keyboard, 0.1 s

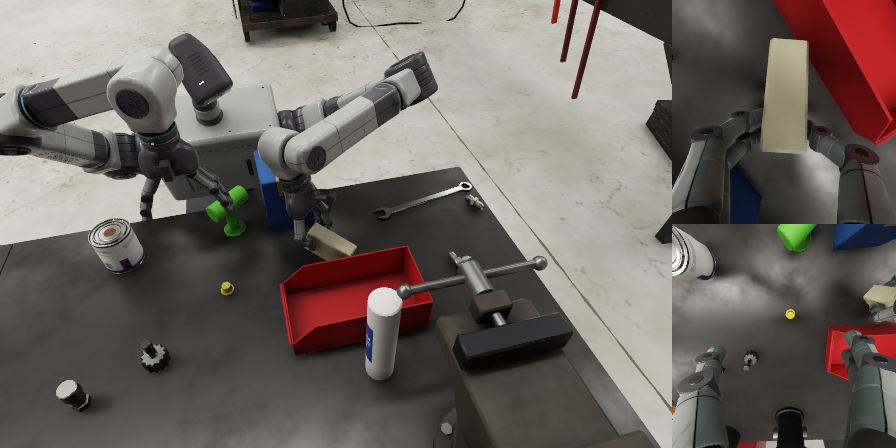R -293 524 569, 0 100 0, 98 0 22, 126, tips 0 -75 146, 12 74 147, -12 74 147. L -67 700 654, 22 97 -11, -42 0 -91, 34, tips 0 26 144, 12 -25 146, -12 -25 146. Camera 1674, -2 71 70, 100 3 0

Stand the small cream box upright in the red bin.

L> a1 r11 s2 i2 q1 j5 x15
